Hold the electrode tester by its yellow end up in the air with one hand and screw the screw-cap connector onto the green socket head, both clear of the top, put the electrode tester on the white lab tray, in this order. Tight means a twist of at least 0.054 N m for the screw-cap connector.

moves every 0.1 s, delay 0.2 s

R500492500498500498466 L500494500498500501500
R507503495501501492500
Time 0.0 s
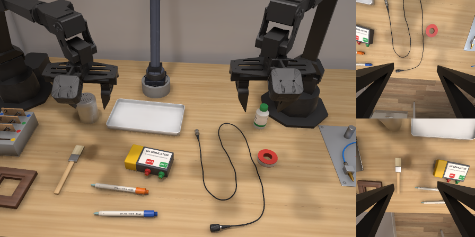C542 R451617387499600501600501494066 L546604370501600501600499493066

R518521489505502484500
R526537481508503476500
R530547476510504472500
R532548474510505470500
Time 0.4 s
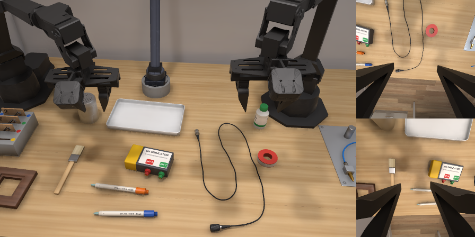C542 R455620385508600504599492493040 L546604370501600501600499493066

R535547474510505469500
R535546474510506469500
R533546474510506470500
R529539475509506473500
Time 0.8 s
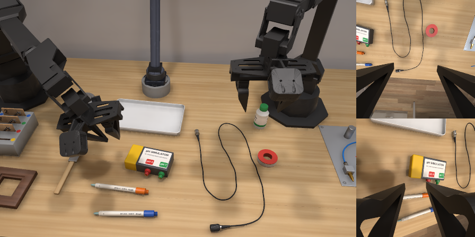C542 R466639376543589516590458487032 L546604370501600501600499493066

R524528476506505477500
R518514481504504483500
R513501487501503489500
hold
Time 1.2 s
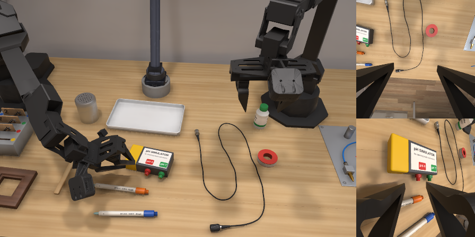C542 R473652370563575521578440479032 L546604370501600501600499493066

hold
R506491495
R512496500498500497500
R519502506499499497500
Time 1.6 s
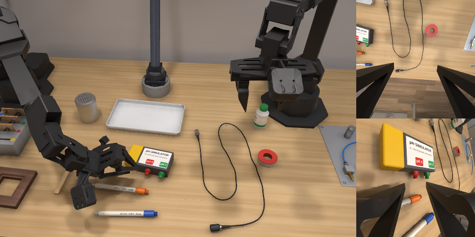C542 R475654369567571521574437477032 L546604370501600501600499493066

R524507510
R525508511
R523507507
R520504502
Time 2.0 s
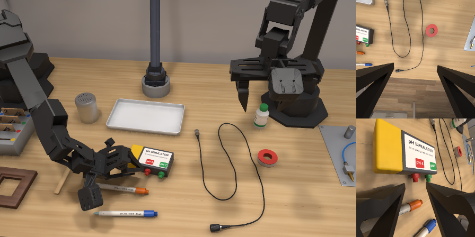C542 R480658372567570522574437477032 L546604370501600501600499493066

R514499498
R510495497
hold
hold
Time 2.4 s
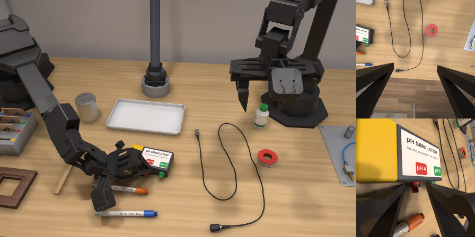C542 R483662373567570522574437477032 L546604370501600501600499493066

R506490497498500498468
hold
hold
hold
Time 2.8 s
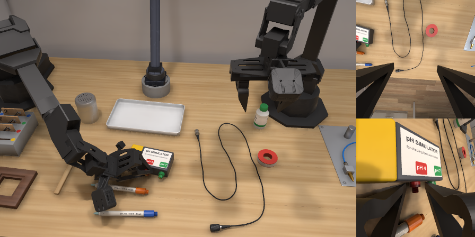C542 R483662373568570522574436477020 L546604370501600501600499493066

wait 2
R505487498496499498500
R508472497486493498500
R510457496474486499500
R511449498464480500500
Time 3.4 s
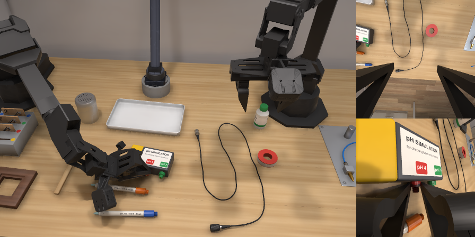C542 R483662373567571522574436477015 L546604370501600501600499493066

R511447499460477499500
R509448498461479498500
R507453500463480497500
R506456501463480495500
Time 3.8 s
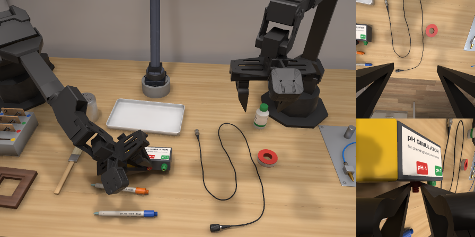C542 R486654373561579509576438521015 L546604370501600501600499493066

R506457503464480493500
R505459505464481491500
R503462506465482489500
R501466506466482487500
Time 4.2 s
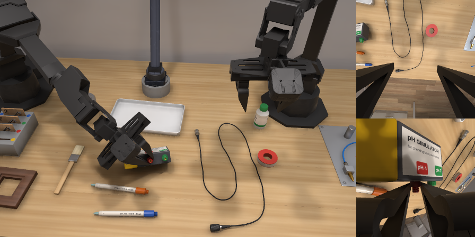C542 R486649374562578496566450556015 L546604370501600501600499493066

R498469506468482486500
R496473507470482484500
R494478509472483483500
R492488509476483482500
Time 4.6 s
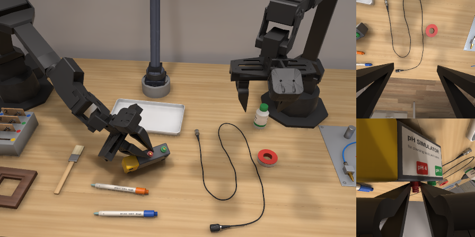C542 R486646378574566486539475588015 L546604370501600501600499493066

R491496508480485482500
R492499505486488485500
R495501501492494489500
R498500499498498493500
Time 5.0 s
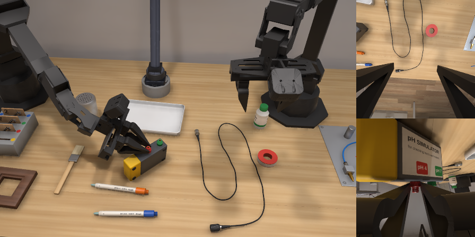C542 R484646382586549488515497599015 L546604370501600501600499493066

hold
R499499499
hold
R499499499500500499540 L499496499499498501470
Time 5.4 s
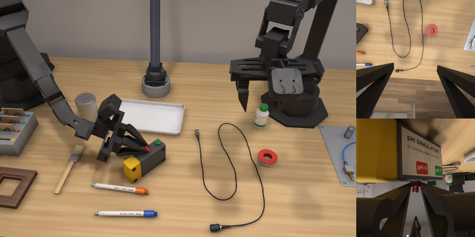C542 R483647382589544489513498599015 L546604370501600501600499493066

R499499499500500499540 L495508492501488502500
R499498499500500499537 L490522484503476504500
L487532477504467505500
R497495499 L487536474504463506500
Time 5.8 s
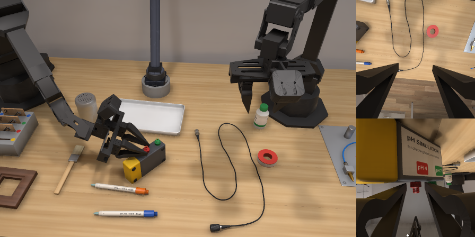C542 R483647382589544490513498599037 L544607368500600503600500504043

R490480498499498498500 L487537473504463506500
R483466495498494498500 L487537473503463506500
R481464489498486496500 L486536473503464506500
R484470483498479495500 L485534473503464506500
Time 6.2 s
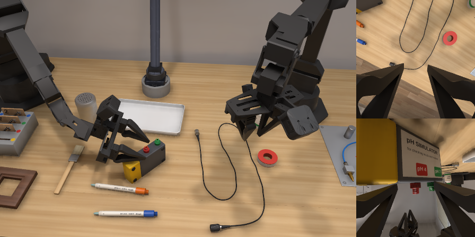C542 R482647382589545491511497599056 L540618361493600506591504541036

R488478479497474495500 L483531472503464507500
R489491479498472497500 L483529471502463507500
R490496480499471497500 L483527470502463507500
R490498481499470497500 L484527468502463507500
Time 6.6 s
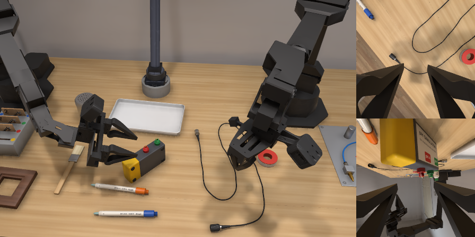C542 R476641377590541515485497599056 L535632352484599506561505579036

R490501482499470497500 L485528468502464507500
R489503483499471497500 L485528468502463507500
R488504483499471497500 L485529468501463507500
R487505484499472497500 L485528469501465507500
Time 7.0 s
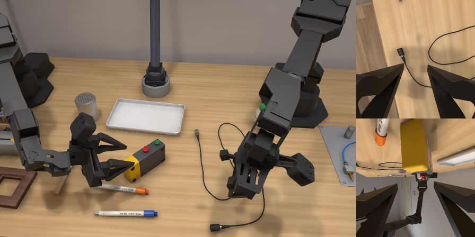C542 R473644372581539544454496589056 L531643343477597502522503597036

R490502488499480497500 L488519476500476506500
L493507484499487504500
L496497490
hold
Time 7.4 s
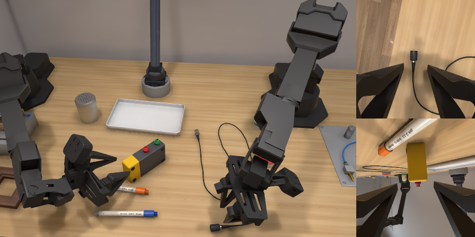C542 R469648369569537562434496575056 L528652337473596498492500600036

R502491499 L497494494
R507490505497500498500 L494504495498500501500
R513490511496501497500 L490514497499501501500
R518491516 L489520497
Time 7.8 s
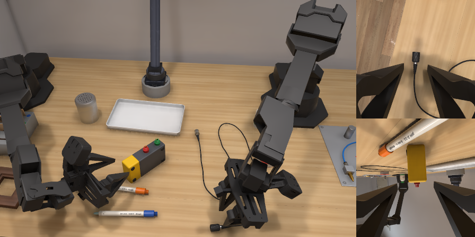C542 R469648368568537563433497574056 L527654336473596497490500600036

R520488517 L488519497
R519493516497500497500 L490516497
R515500513498500498500 L491512497
R510497507 L493506497
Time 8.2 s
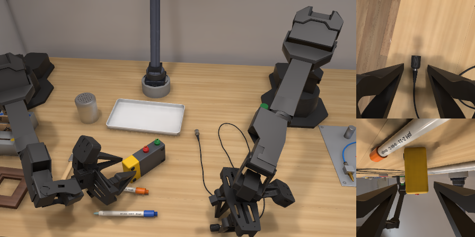C542 R473652373568537563433497575056 L525661336473596498491499600036

R506492503
R504489500499501498500
L496496498
hold
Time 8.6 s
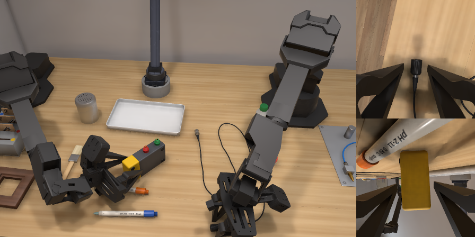C542 R476655376568538563433497575056 L524664336473596498491500600036

R502487499498501498460 L496496498498501502464
R502487499498500498460
R502486499498500498460 L496496498499500501500
R503485498498500498460
R503485498498500498463
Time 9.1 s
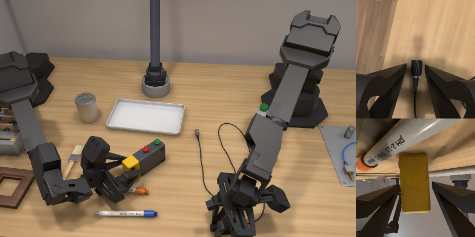C542 R476656376568537563434496575046 L524664336472596497492500600023

hold
R503480498 L498491499499501501500
R505456499498500497500 L497465500497503501500
R509431503499501497500 L497438504496506500500
R519422514505503499500 L502428520497515498500
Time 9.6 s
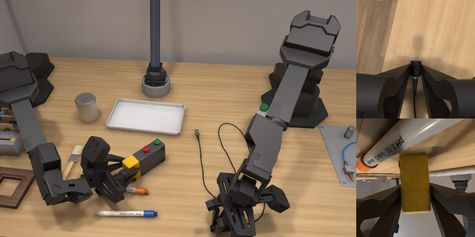C542 R476656376568537563434496575032 L524664336472596497491500600015

R530426527512506501500 L507432537498524496500
R537445540520507505500 L512449554500531494500
R539460547525508508500 L516462566502534492500
R540465548526508509500 L517465570502535492500
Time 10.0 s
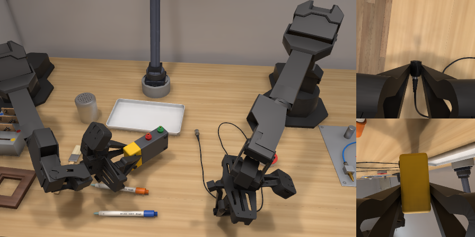C542 R479643379570535563438486577032 L525651342476597502505499600015

R539465546527509509500 L517465571502535493500
R539465544527510508500 L518465569502535493500
R540464543527510508500 L519466568502535492500
R540463544527510508500 L519468566502535492500
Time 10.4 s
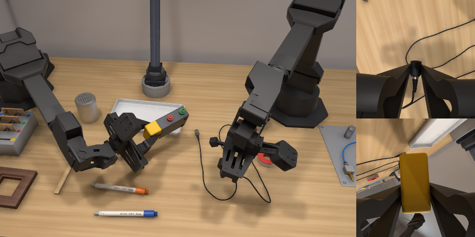C542 R492638396572523566452448571032 L531642366490598515547491588015

R539461546527510509500 L519469566502535492500
R538460546527510509500 L519471565502535492500
R538459545527510508500 L519473564502534492500
R536460543527510508500 L517475561502532493500
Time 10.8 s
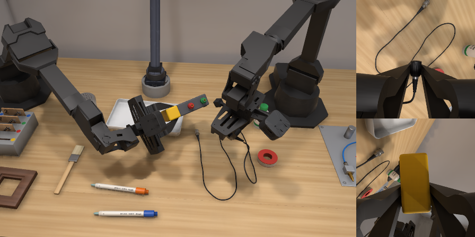C542 R505635410576513563470420552032 L538634387507598520577482562015

R533461540525509507500 L514478557502528494500
R527461533521508505500 L507485549501519496500
R520461524516506502500 L500492541500510499500
R512463513509505499500 L497495527
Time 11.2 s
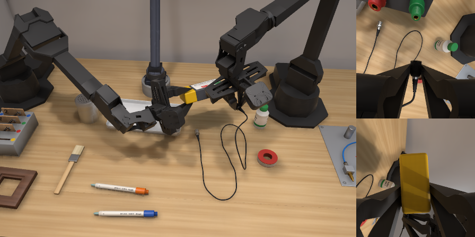C542 R516631424581506558488404526032 L542628407523596518591472531015

R506466504504503497500
hold
R500470499
hold
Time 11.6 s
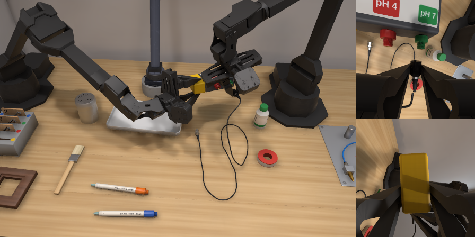C542 R520629429583503555494401515032 L542628415526595518592470525015

L500495501
hold
hold
hold
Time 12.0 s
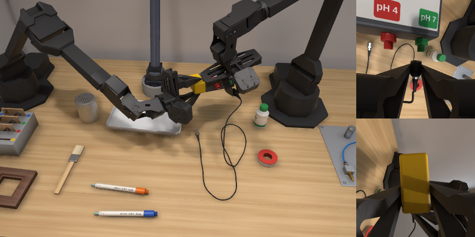C542 R520629429584503555495401514032 L542628415526595518592470525015

hold
hold
hold
hold
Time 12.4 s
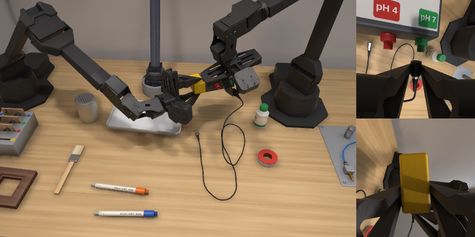C542 R520629429584503555495401514032 L542628416526595518592470525015

L498490503499501503500
L496485506498502503500
L495483509
L495484509
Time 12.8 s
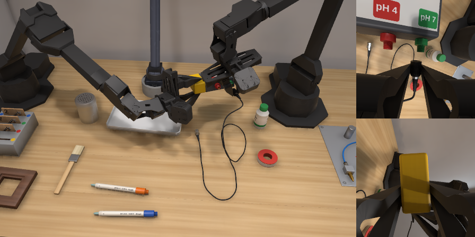C542 R520629429584503555495401514032 L542628416526595518592470525015

L496490508499501502500
L498494507
L499496505
hold
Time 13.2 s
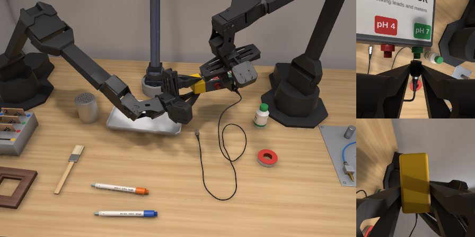C542 R520629429584503555495401514032 L541626418526595517592470524015

hold
hold
hold
hold
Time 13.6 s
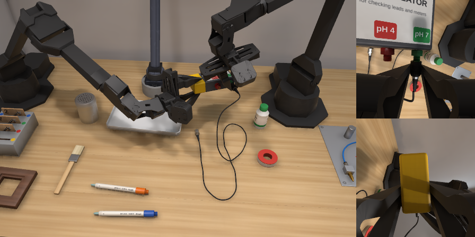C542 R520629429584503555495401514032 L541626419526595517592470523015

hold
hold
hold
hold
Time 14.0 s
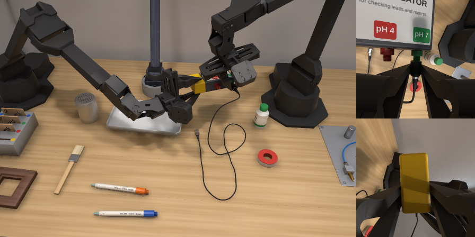C542 R520629429584503555495401514032 L541626419526595517592470523015

hold
L500494501496501501500
L500494500494501501500
L499494502
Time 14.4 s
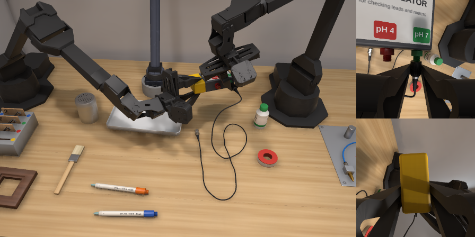C542 R520629429584503555495401514032 L541626419526595517592470523015

L499495503
L498496505
L498496506
L497497507499501505500
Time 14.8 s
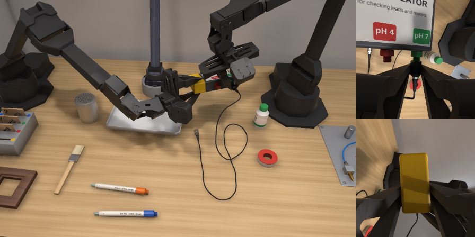C542 R520629429584503555495401514032 L541626420528595513592470524015

L496497507498503508500
L496497506497503513500
L496497505496504518500
L495497505495504523500
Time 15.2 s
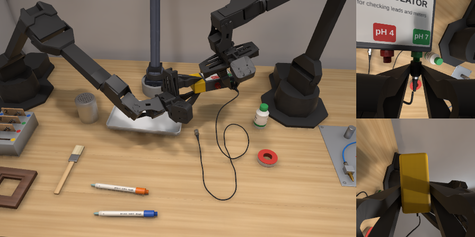C542 R520629430583503555495401514032 L541626420526596512593472524015

L495497503494505528500
L494497501493505531500
L494496500493505532500
L495496499494504524500
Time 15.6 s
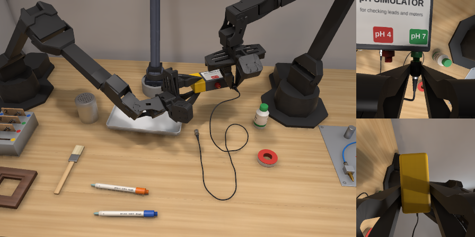C542 R520629430583503555495401514032 L541626421502600506598497520015

hold
hold
hold
hold
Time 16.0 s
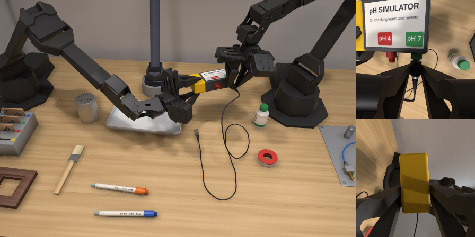C542 R520629430583503555495401514032 L540626420480598500597520516015

hold
L497496502500500503521
hold
hold
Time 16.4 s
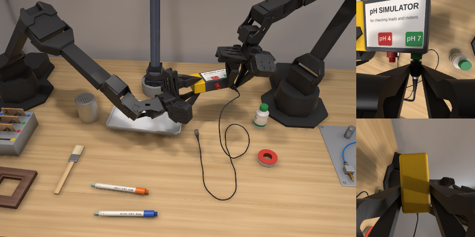C542 R520629430583503555495401514032 L540626420480598500597520516015

hold
hold
hold
L498495499507501500500
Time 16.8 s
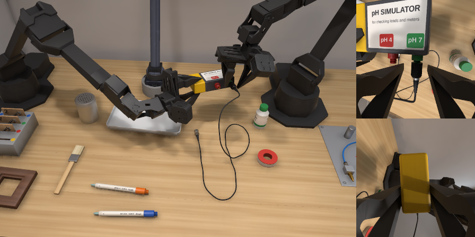C542 R520629430583503555495401514032 L539626421479598501596521516036

L497494495522502497500
L497493492536502494500
L497492492544498492500
L497491496547495490500
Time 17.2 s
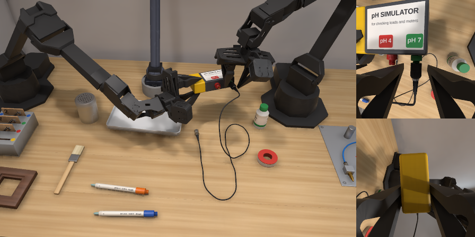C542 R520629430583503555495401514032 L540626421482597514598515516036

L497491499547492488500
L497492499545489486500
L498492499543486483500
L499493500540483479500
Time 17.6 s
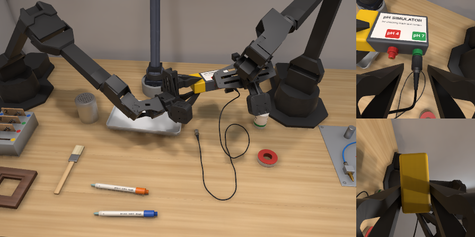C542 R520629430583503555495401514032 L540625420493575565596487525036

L501494502537481475500
L501494502533479472500
L500494501529478470500
L499495501527477468500
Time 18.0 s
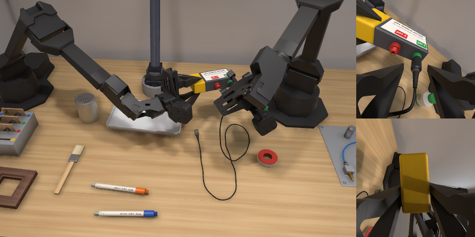C542 R520629429583503555495401514032 L540625420494547588583454530036

L498496500525477467500
L498496500523477462500
L498498500520479454500
L498497501518482446500
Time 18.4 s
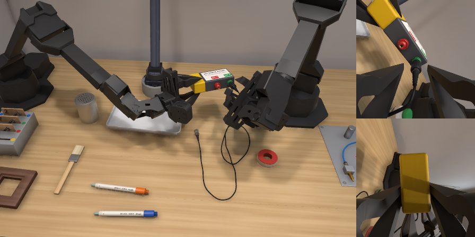C542 R520629429583503555495401514032 L540624420481522596544415528036

L498496503516485441500
L498495503515487439500
L499495503515488438500
L499495503512490449500
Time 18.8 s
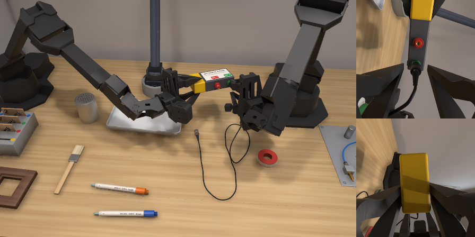C542 R520629429583503555495401514032 L539624421476517595483402513036

L499495503506494470500
hold
L499495502499500498500
hold
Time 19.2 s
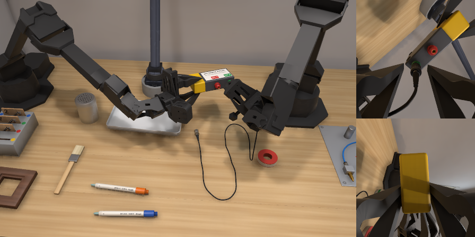C542 R520629429583503555495401514032 L539624421475517595433426496036

hold
L500495502
hold
hold
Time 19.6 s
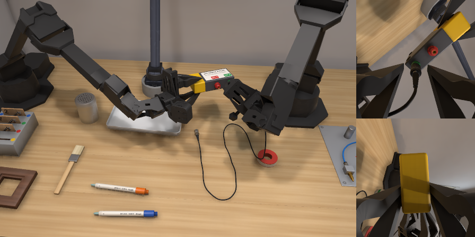C542 R520629429583503555495401514032 L539624421476517595433426496036

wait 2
L501493502499500501476
L502492501
hold
L502492501498501505500
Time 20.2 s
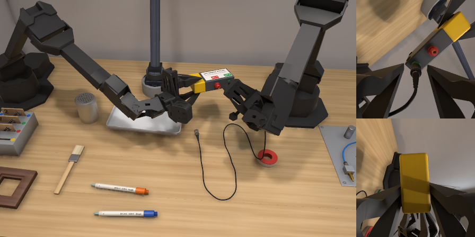C542 R520629429583503555495401514032 L539624421476517595433426496031

L502493501493504524500
L502494501487508546494
L502494501483511563500
L502494501482512568500
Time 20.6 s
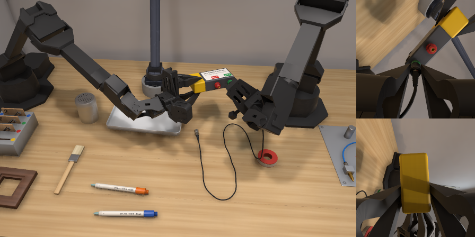C542 R520629430584503555494401514032 L539623421476517596451413503015

L502494500482512569500
L502494500482512569500
L502494500482513569500
L502495500482513570500
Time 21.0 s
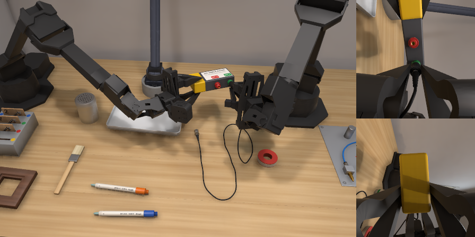C542 R520629430584503555494401514032 L539623421476517596531408524015

L502495500482513570500
L502495500482513569500
L502495501482513569500
L502495501482513569500
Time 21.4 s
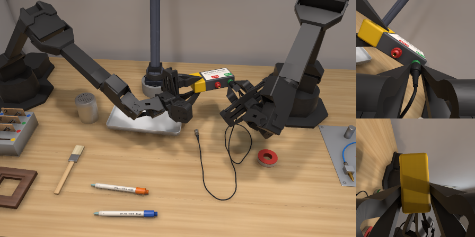C542 R520629430584503555494401514032 L539623421476517596590467529015

L502495501482513569500
L502495501482513569500
L502495501481513569500
L502495501481513569500
